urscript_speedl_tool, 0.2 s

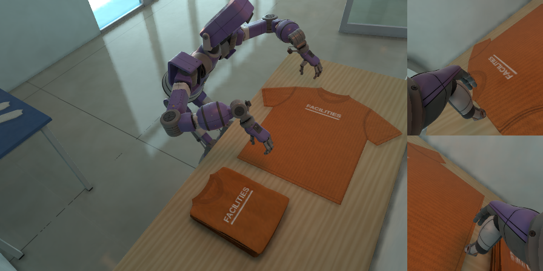R 155 1018 833, 0 100 0, 82 0 -57, 59, tips 15 10 124, 21 84 126, 4 84 125, -12 85 122. L 486 1016 1322, 0 100 0, -82 0 57, 60, tips 15 -9 124, 21 -84 125, 4 -85 125, -12 -85 122. Base. Camera 1134, -8 74 67, 99 10 0

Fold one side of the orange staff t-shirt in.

speedl(in_tool([-0.039, -0.005, 0.111, 0.00, 0.00, 0.00]), a=5) # right
rq_move(97) # right
set_thumb([0.000, 0.000, 0.000]) # right
set_index([0.000, 0.000, 0.000]) # right
set_middle([0.000, 0.000, 0.000]) # right
set_ring([0.000, 0.000, 0.000]) # right
speedl(in_tool([-0.005, -0.006, 0.113, 0.00, 0.00, 0.00]), a=5) # left
rq_move(95) # left
set_thumb([0.000, 0.000, 0.000]) # left
set_index([0.000, 0.000, 0.000]) # left
set_middle([0.000, 0.000, 0.000]) # left
set_ring([0.000, 0.000, 0.000]) # left
set_base([0.000, 0.000, 0.00])
